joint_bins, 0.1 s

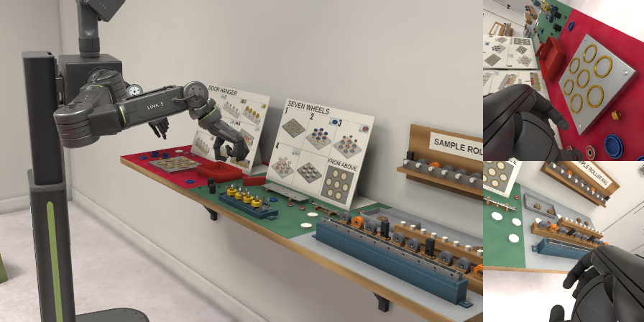R joints 106 120 -96 123 70 -69 31, 330 -531 224, 0 0 -100, 91 -42 0, 12, tips 14 22 91, 14 57 92, 6 36 62, -8 34 55, -18 33 50. L joints 106 110 -127 123 100 -38 -75, 362 378 95, 37 13 -92, -36 93 -1, 15, tips 12 -20 105, 13 -59 106, 6 -36 62, -8 -34 55, -18 -33 50. Torso joints 722. Base. Camera -188 -1932 640, 35 90 -27, 93 -36 1

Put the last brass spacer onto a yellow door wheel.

128 128 128 128 128 128 128 39 128 128 128 128 128 128 128 128 128 128 128 128 128 128 128 128 128 118 125 148 136 87 25 129 123 127 129 131 128 128 128 127 128 128 126 128 128 127 128 128 128 128
